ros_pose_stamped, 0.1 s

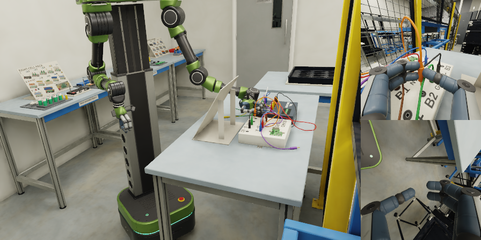R 258 -220 916, 55 1 -84, 84 0 55, 20, tips 0 -19 129, 12 18 130, -12 18 131. L 598 372 974, 91 -40 -5, -41 -91 -10, 4, tips 0 11 128, 12 -10 131, -12 -10 130. Base. Camera 1605 -687 1505, -80 48 -36, 53 84 -7
right_pose: {position: {x: 0.2580, y: -0.2200, z: 0.9164}, orientation: {x: 0.676, y: 0.680, z: 0.203, w: 0.200}}
right_gripper: {position: 0.0202}
right_thumb: {thumb_x: 0.0000, thumb_y: -0.0190, thumb_z: 0.1294}
right_index: {index_x: 0.0115, index_y: 0.0184, index_z: 0.1304}
right_middle: {middle_x: -0.0115, middle_y: 0.0181, middle_z: 0.1306}
left_pose: {position: {x: 0.5982, y: 0.3724, z: 0.9743}, orientation: {x: 0.702, y: -0.185, z: 0.679, w: 0.109}}
left_gripper: {position: 0.0041}
left_thumb: {thumb_x: 0.0000, thumb_y: 0.0111, thumb_z: 0.1277}
left_index: {index_x: 0.0115, index_y: -0.0101, index_z: 0.1305}
left_middle: {middle_x: -0.0115, middle_y: -0.0101, middle_z: 0.1305}
base: {forward: 0.0000, left: 0.0000, turn_left: 0.000}

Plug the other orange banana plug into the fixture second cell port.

right_pose: {position: {x: 0.2581, y: -0.2201, z: 0.9164}, orientation: {x: 0.676, y: 0.680, z: 0.203, w: 0.200}}
right_gripper: {position: 0.0204}
right_thumb: {thumb_x: 0.0000, thumb_y: -0.0194, thumb_z: 0.1296}
right_index: {index_x: 0.0115, index_y: 0.0190, index_z: 0.1308}
right_middle: {middle_x: -0.0115, middle_y: 0.0184, middle_z: 0.1307}
left_pose: {position: {x: 0.5955, y: 0.3709, z: 0.9614}, orientation: {x: 0.702, y: -0.185, z: 0.679, w: 0.109}}
left_gripper: {position: 0.0000}
left_thumb: {thumb_x: 0.0000, thumb_y: 0.0044, thumb_z: 0.1239}
left_index: {index_x: 0.0115, index_y: -0.0033, index_z: 0.1272}
left_middle: {middle_x: -0.0115, middle_y: -0.0033, middle_z: 0.1268}
base: {forward: -0.0001, left: 0.0000, turn_left: 0.000}
